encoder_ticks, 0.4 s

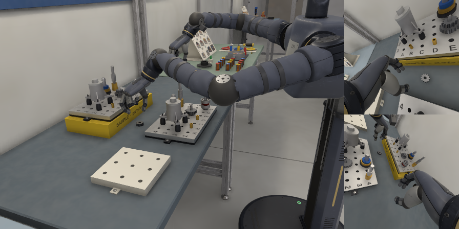R joints 101 58 -92 104 86 -61 20, 571 -220 192, 0 0 -100, 87 49 0, 31, tips 15 24 125, 24 70 125, 7 70 126, -10 40 66, -21 39 59. L joints 75 18 -67 69 37 -84 64, 709 122 94, 0 -1 -100, -95 -33 0, 43, tips 15 -17 124, 24 -75 125, 6 -76 125, -10 -40 66, -22 -39 59. Torso joints 674. Base. Camera 425 1098 504, 13 -91 -40, -99 -12 -4
3200,2703,1005,3229,3022,1353,2274,31,15,24,125,24,70,125,7,70,126,-10,40,66,-21,39,59,2896,2254,1287,2835,2464,1089,2772,43,15,-17,124,24,-75,125,6,-76,125,-10,-40,66,-22,-39,59,674,0,0,2048

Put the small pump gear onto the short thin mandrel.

3200,2703,1005,3229,3022,1353,2274,31,15,24,125,24,70,125,7,70,126,-10,40,66,-21,39,59,2899,2119,1245,2680,2400,1035,2955,43,15,-17,124,24,-75,125,6,-76,125,-10,-40,65,-22,-39,60,674,0,0,2048
